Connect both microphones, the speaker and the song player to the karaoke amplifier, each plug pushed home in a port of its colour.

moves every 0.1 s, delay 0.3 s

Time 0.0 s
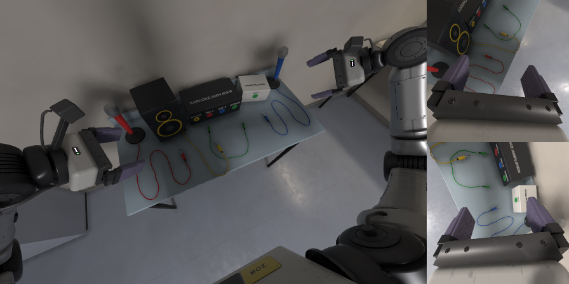C563 R581577344433571523484456589094e643595277 L454574282553567552566506425094e380595219

hold
R500497500 L500497500
R500491500e500491500 L500491500e500491500
R500483500e500483500 L500483500e500483499
R500476500e500476500 L500476500e500477500
R500473500e501474501 L500473500e500475502
R500474500e501475501 L500475500e500476502
R500479500e500479500 L500480500e500479500
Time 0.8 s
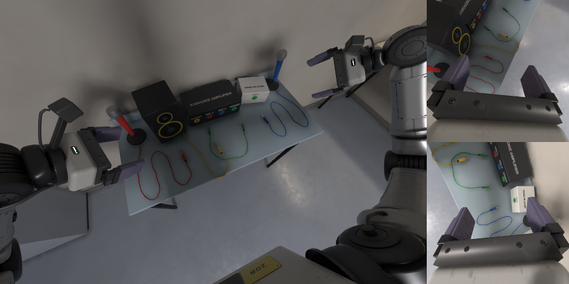C563 R580577344433571523484456589094e644595278 L454573282553567552566506425094e380595219

R500481500e500480500 L500480500e500480500
R500482500e499482499 L500481500e500481499
R500488501e499487498 L500488500e500486497
R500496500 Le500494497
hold
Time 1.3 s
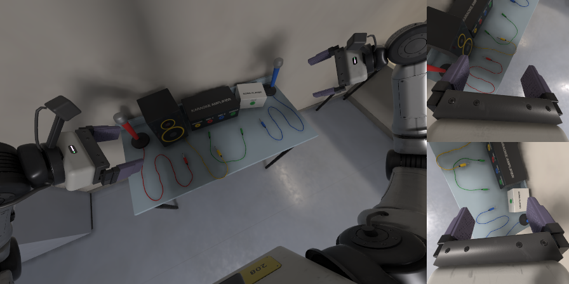C563 R581576344433571523485456589094e644594278 L454573282553567552566506425094e380594220

L500500500
hold
hold
R497502499502497498460
R494504498505494496460
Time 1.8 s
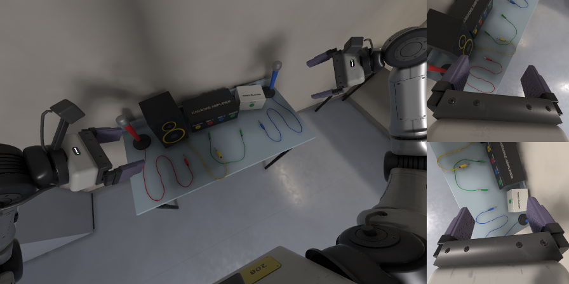C563 R581577344433571523485456589094e643595277 L454574282553567552566506425094e380595219

R490507497509489493460
R487511495512484489500
R485513494515480487500
R483514494517478486460
R483516494517477486460
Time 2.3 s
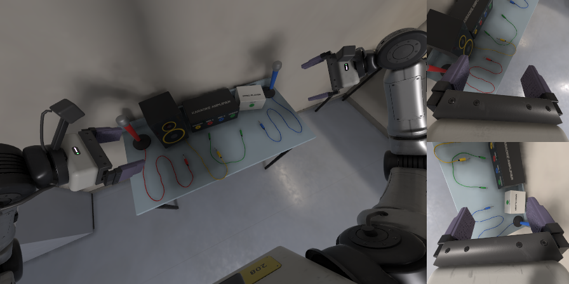C563 R577581342437575522466449579084e643594278 L454574282553567552566506425094e380595219

R484516494517477486468
R484516494516476486500
R484516495516476486500
R484517496515475486500
R485517495515475486500
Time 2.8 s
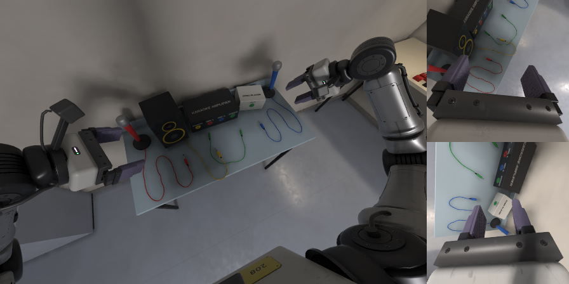C563 R568589339449583522426444538039e642593281 L454574282553567552566506425094e380595219

R485517495515475486500
R486517496515475486500
R486517497514475487500
R486517497514475487500
R486517496514475486500
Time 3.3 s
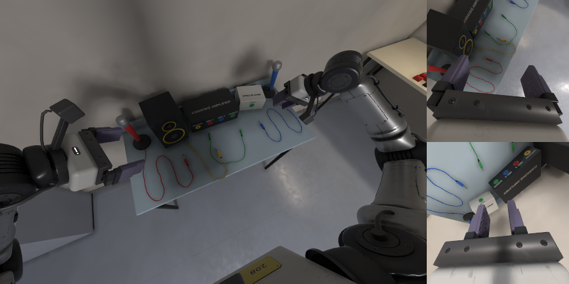C563 R560598337460588525408463485034e639594285 L454574282553567552566506425094e380595219

R486518496513474486500
R486518497513474486500
R486518497513474486500
R486518497513474486500
R487518497512474486500
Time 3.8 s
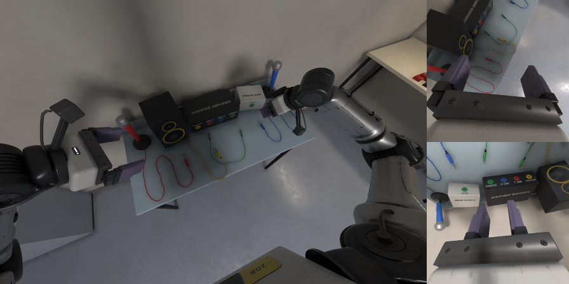C563 R552608335470590531422495438034e635597288 L454574282553567552566506425094e380595219

R487518497512475485500
R486519496512474485500
R486519496512474485500
R487519496512474485500
R486519496512474485500
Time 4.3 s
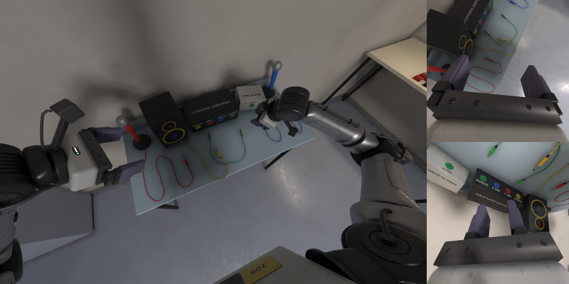C563 R545618333477589539463529412034e630601291 L454574282553567552566506425094e380595219

R486520495511474485500
R486520494511474485500
R486520494512474485500
R487521493512475485500
R487521493511475485500
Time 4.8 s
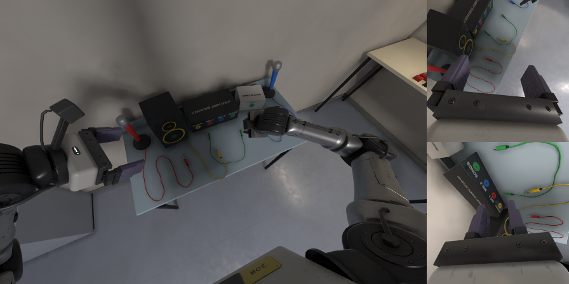C563 R538628331480586548518551416034e625605293 L454574282553567552566506425094e380595219

R486521492511475484500
R486521491512474484500
R486521490512474485500
R487521489512475485500
R487521488512476484500
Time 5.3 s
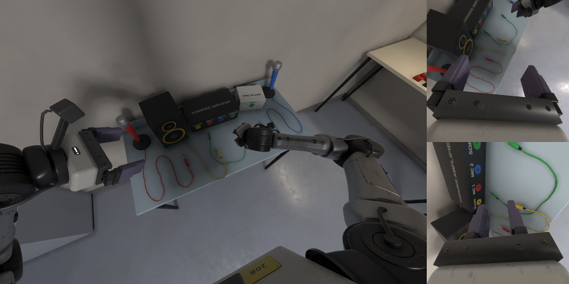C563 R530640327479580557567554449034e621609294 L454574282553567552566506425094e380595219

R486521486512475484500
R486522484512475484500
R488522483513475484500
R488522482513475485500
R488521481512475486500
